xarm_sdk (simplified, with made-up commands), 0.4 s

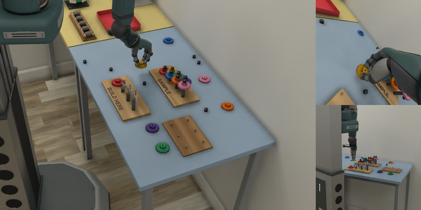R 433 258 71, 0 0 -100, 84 54 1, 16, tips 16 30 124, 23 63 124, 7 58 125. Base. Camera 280 -1133 1096, 12 73 -67, 99 -12 6
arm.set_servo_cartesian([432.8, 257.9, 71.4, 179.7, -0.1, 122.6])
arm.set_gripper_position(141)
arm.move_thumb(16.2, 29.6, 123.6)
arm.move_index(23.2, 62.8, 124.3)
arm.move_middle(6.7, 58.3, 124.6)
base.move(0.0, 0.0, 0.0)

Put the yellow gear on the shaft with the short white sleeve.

arm.set_servo_cartesian([376.6, 185.8, 84.7, 179.8, -0.1, 117.9])
arm.set_gripper_position(9)
arm.move_thumb(16.8, 37.6, 121.5)
arm.move_index(22.7, 59.6, 123.4)
arm.move_middle(6.4, 53.1, 122.5)
